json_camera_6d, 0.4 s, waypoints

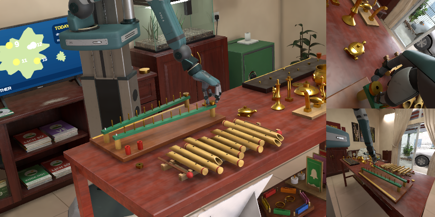R 206 -33 1930, 10 93 36, 88 9 -47, 4, tips 2 33 124, 27 61 125, 7 44 70. Base. Camera 1551, -10 -93 -36
{"arm": {"position": [0.206, -0.033, 1.930], "rotation": [0.472, -0.362, 0.804, 0.876, 0.091, -0.473], "gripper": 0.004, "thumb": [0.002, 0.033, 0.124], "index": [0.027, 0.061, 0.125], "middle": [0.007, 0.044, 0.070]}, "base": [0.000, 0.000, 0.000]}

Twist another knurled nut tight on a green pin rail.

{"arm": {"position": [0.206, -0.033, 1.930], "rotation": [0.472, -0.362, 0.804, 0.876, 0.091, -0.473], "gripper": 0.000, "thumb": [0.019, 0.042, 0.120], "index": [0.018, 0.053, 0.122], "middle": [0.007, 0.044, 0.070]}, "base": [0.000, 0.000, 0.000]}
